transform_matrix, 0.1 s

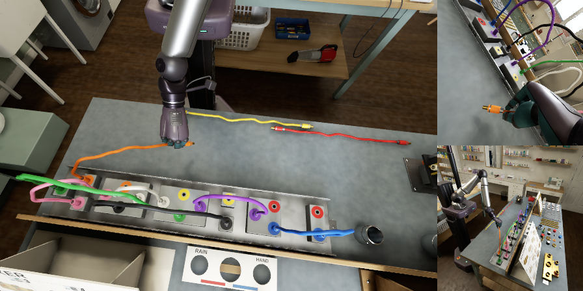R 501 65 936, 7 -20 -98, 95 31 0, 0, tips 15 36 126, 16 55 126, 6 45 63, -10 43 56, -22 42 51. Base. Camera 751 219 1506, -41 -5 -91, -13 99 1
matrix: -0.305 0.950 0.070 0.501 0.928 0.313 -0.201 0.065 -0.213 0.003 -0.977 0.936; gripper: 0.000; thumb: 0.015 0.036 0.126; index: 0.016 0.055 0.126; middle: 0.006 0.045 0.063; ring: -0.010 0.043 0.056; little: -0.022 0.042 0.051
base: 0.000 0.000 0.000

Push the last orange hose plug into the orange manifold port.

matrix: -0.494 0.863 0.105 0.464 0.845 0.505 -0.176 0.053 -0.205 0.002 -0.979 0.933; thumb: 0.019 0.070 0.110; index: 0.023 0.022 0.109; ring: -0.010 0.042 0.056; little: -0.021 0.042 0.051
